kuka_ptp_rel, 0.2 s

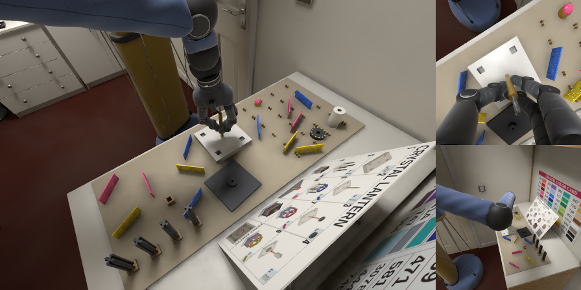R joints 76 57 -98 111 -68 -12 104, 653 -325 974, 4 10 -99, 80 59 9, 0, tips 0 -11 176, 15 13 178, -15 2 174. Torso joints 935. Base. Camera 952 -676 1472, -41 45 -79, 80 60 -7

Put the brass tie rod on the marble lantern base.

PTP_REL {A1 -0.81, A2 0.59, A3 0.59, A4 1.49, A5 0.33, A6 -2.69, A7 19.80}
